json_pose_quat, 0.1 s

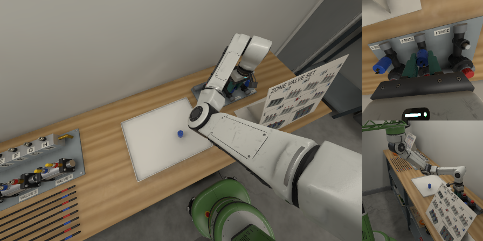R 721 -271 89, 0 0 -100, 10 100 0, 29. Base. Head -28 68. Camera 492 168 630, 33 -18 -93, -47 -88 0
{"arm": {"position": [0.721, -0.271, 0.089], "rotation": [0.001, -0.049, -0.999, 0.000], "gripper": 0.029}, "base": [0.000, 0.000, 0.000], "head": [-0.490, 1.187]}

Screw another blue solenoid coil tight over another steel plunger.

{"arm": {"position": [0.722, -0.272, 0.088], "rotation": [-0.001, -0.295, -0.955, 0.000], "gripper": 0.000}, "head": [-0.490, 1.185]}
